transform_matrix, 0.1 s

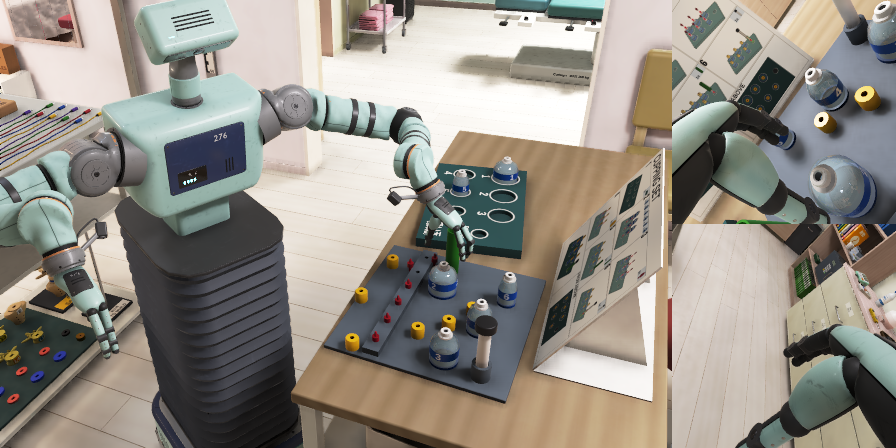R 428 -365 232, 0 0 -100, 100 0 0, 81, tips 13 -10 103, 18 89 104, 3 90 105. L 497 347 126, -1 0 -100, -96 -29 1, 76, tips 12 5 105, 20 -84 106, 6 -83 105. Base. Camera 1306 -507 925, -69 48 -53, 59 81 -3
right matrix: 0.000 1.000 -0.002 0.428 1.000 0.000 0.001 -0.365 0.001 -0.002 -1.000 0.232; gripper: 0.081; thumb: 0.013 -0.010 0.103; index: 0.018 0.089 0.104; middle: 0.003 0.090 0.105
left matrix: 0.294 -0.956 -0.011 0.497 -0.956 -0.294 -0.003 0.347 0.000 0.011 -1.000 0.126; gripper: 0.076; thumb: 0.012 0.005 0.105; index: 0.020 -0.084 0.106; middle: 0.006 -0.083 0.105
base: 0.000 0.000 0.000

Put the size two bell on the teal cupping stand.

right matrix: 0.000 1.000 -0.003 0.428 1.000 0.000 0.001 -0.366 0.001 -0.003 -1.000 0.231
left matrix: 0.302 -0.953 0.000 0.498 -0.953 -0.302 -0.004 0.346 0.003 0.001 -1.000 0.118; middle: 0.005 -0.084 0.105
